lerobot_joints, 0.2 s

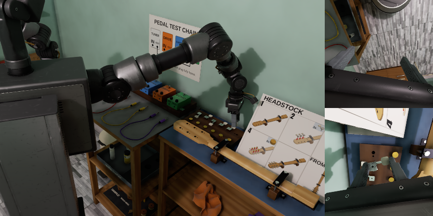R joints 11 114 -72 80 -38 25 34, 116 -830 114, -11 -11 -99, -68 73 0, 48. L joints 129 -14 -128 98 -37 32 -156, 453 -52 211, 0 0 -100, 0 100 0, 110. Torso joints 777. Base. Camera -745 -138 829, 79 -30 -53, -33 -94 3
{"right_j1.pos": 10.5, "right_j2.pos": 113.5, "right_j3.pos": -72.1, "right_j4.pos": 79.8, "right_j5.pos": -37.9, "right_j6.pos": 24.5, "right_j7.pos": 33.8, "right_grip.pos": 44, "left_j1.pos": 129.4, "left_j2.pos": -14.2, "left_j3.pos": -128.1, "left_j4.pos": 98.0, "left_j5.pos": -37.0, "left_j6.pos": 31.9, "left_j7.pos": -155.7, "left_grip.pos": 100, "t1.pos": 776.8, "forward.pos": 0.0, "left.pos": 0.0, "turn_left.pos": 0.0}

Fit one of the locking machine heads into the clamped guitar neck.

{"right_j1.pos": 9.2, "right_j2.pos": 120.1, "right_j3.pos": -73.3, "right_j4.pos": 90.8, "right_j5.pos": -29.5, "right_j6.pos": 20.3, "right_j7.pos": 13.4, "right_grip.pos": 35, "left_j1.pos": 129.5, "left_j2.pos": -14.2, "left_j3.pos": -128.1, "left_j4.pos": 98.0, "left_j5.pos": -37.0, "left_j6.pos": 31.8, "left_j7.pos": -155.7, "left_grip.pos": 100, "t1.pos": 776.7, "forward.pos": 0.2, "left.pos": 0.0, "turn_left.pos": 0.0}
